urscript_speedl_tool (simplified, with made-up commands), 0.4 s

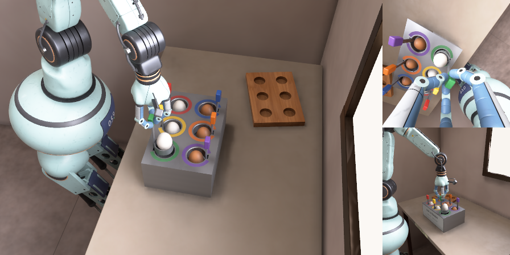R -102 842 770, 3 100 0, -97 3 23, 10, tips 0 -3 145, 15 7 146, -17 9 146. Base. Camera 1088, 0 75 66, 100 1 0

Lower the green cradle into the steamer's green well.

speedl(in_tool([0.001, 0.000, 0.022, 0.00, 0.00, 0.02]), a=5)
rq_move(255)
set_thumb([0.000, -0.004, 0.001])
set_index([-0.003, 0.001, -0.002])
set_middle([0.000, 0.000, 0.000])
set_base([0.000, 0.000, 0.000])
